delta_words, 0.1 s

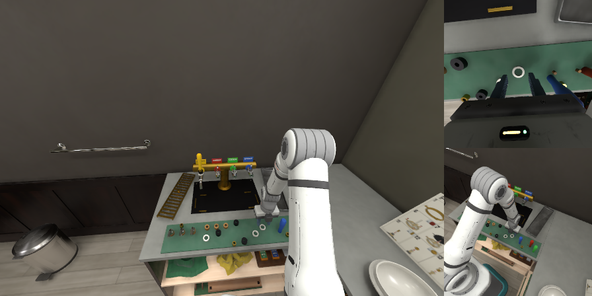R 220 751 456, 0 100 0, 100 0 8, 44. Base. Camera 806, 0 53 85, 100 0 0

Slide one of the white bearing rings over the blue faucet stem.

R right 1 down 4 tipaway 0 B500500500
